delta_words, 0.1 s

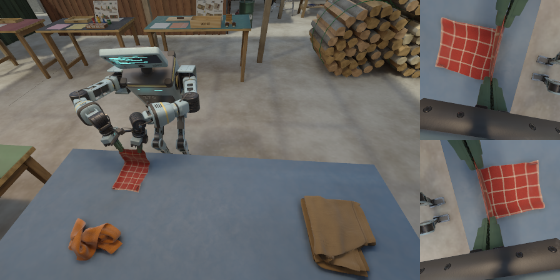R -540 806 723, 23 97 -11, -10 -9 -99, 2. L -429 810 713, -22 97 -8, 11 11 99, 2. Base. Camera 1736, -3 72 69, 100 4 0

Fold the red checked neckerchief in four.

R left 2 up 3 near 13 tipaway 5 open 3 L left 2 up 3 near 14 tipaway 5 tipright 1 open 2 B500500500
